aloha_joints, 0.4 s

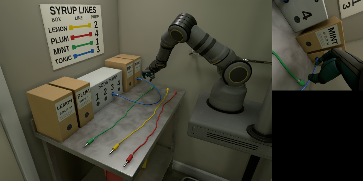R joints -18 49 -48 110 -28 -18 34, 528 -239 104, 6 -43 -90, 97 -21 16, 18, tips 12 18 105, 13 61 106, 5 36 62. Torso joints 589. Base. Camera 105 769 539, 41 -81 -43, -89 -45 0
[-0.323, 0.861, -0.843, 1.925, -0.482, -0.320, 0.587, 0.23, 0.012, 0.018, 0.105, 0.013, 0.061, 0.106, 0.005, 0.036, 0.062, 0.589, 0.000, 0.000, 0.000]

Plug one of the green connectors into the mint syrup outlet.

[-0.226, 0.999, -0.837, 1.826, -0.629, -0.377, 0.454, 0.23, 0.012, 0.018, 0.105, 0.012, 0.061, 0.106, 0.005, 0.036, 0.062, 0.590, 0.000, 0.000, 0.000]
